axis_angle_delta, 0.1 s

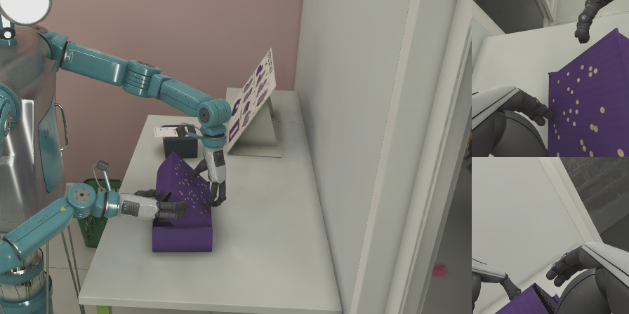R 431 -107 156, 67 69 -28, 71 -70 0, 69, tips 17 4 124, 21 88 125, 4 89 125. L 516 -2 123, -35 35 -87, -50 71 49, 81, tips 14 -1 126, 21 -98 126, 4 -96 126. Base. Camera 442 -1317 933, 11 87 -47, 99 -10 5

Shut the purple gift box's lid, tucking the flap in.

right position: 1.1 0.0 -1.3; rotation: -0.73 0.68 0.00 4.0; gripper: 6.8; thumb: -0.3 0.1 0.0; index: 0.0 0.0 0.0; middle: 0.0 0.0 0.0
left position: -0.2 0.0 -0.2; rotation: -0.70 -0.26 0.67 1.5; gripper: 6.8; thumb: 0.1 -0.7 0.1; index: 0.0 0.7 0.2; middle: 0.0 0.2 0.0
base: 0.0 0.0 0.0
